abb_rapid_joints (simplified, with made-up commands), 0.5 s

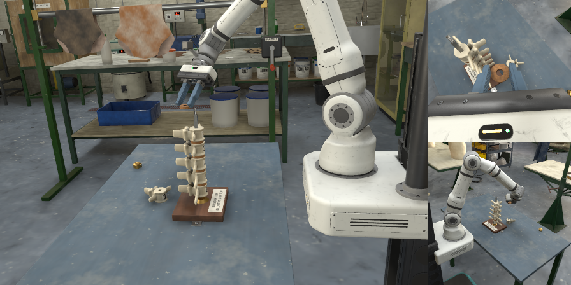R joints 29 14 115 51 65 58, 518 -71 290, 31 64 -71, 90 -44 0, 34. Torso joints 525. Base. Camera 245 1035 557, 16 -93 -33, -99 -15 -6
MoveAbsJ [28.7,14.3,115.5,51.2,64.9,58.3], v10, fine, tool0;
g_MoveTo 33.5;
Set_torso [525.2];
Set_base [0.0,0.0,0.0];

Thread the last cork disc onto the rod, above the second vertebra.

MoveAbsJ [23.3,-0.3,127.2,51.9,63.8,63.6], v300, fine, tool0;
g_MoveTo 0.0;
Set_base [-0.1,0.0,0.0];
